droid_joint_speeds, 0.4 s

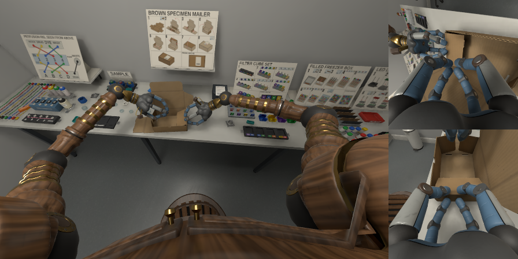R joints 53 72 -107 99 114 -38 73, 669 -46 73, 7 79 -60, 67 -49 -56, 27, tips 0 -23 178, 25 0 180, -1 23 179, -24 1 179. L joints 53 59 -82 91 105 -72 -20, 691 95 138, -7 -79 -61, -67 49 -56, 13, tips 0 18 177, 15 0 176, 0 -15 176, -15 0 176. Torso joints 381. Base. Head -8 56. Camera 105 -10 764, 56 -8 -83, -14 -99 0

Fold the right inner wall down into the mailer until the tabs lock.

[0.00, 0.00, 0.00, 0.00, 0.00, 0.00, 0.00, 0.94, 0.000, 0.000, 0.000, -0.003, -0.001, -0.001, 0.000, 0.000, 0.000, 0.000, 0.000, 0.000, -0.29, 0.18, -0.17, 0.14, -0.37, 0.15, 0.51, 0.96, 0.000, -0.005, -0.002, -0.008, 0.000, -0.002, 0.000, 0.008, -0.002, 0.008, 0.000, -0.002, 0.000, 0.000, 0.000, 0.000, 0.00, 0.00]
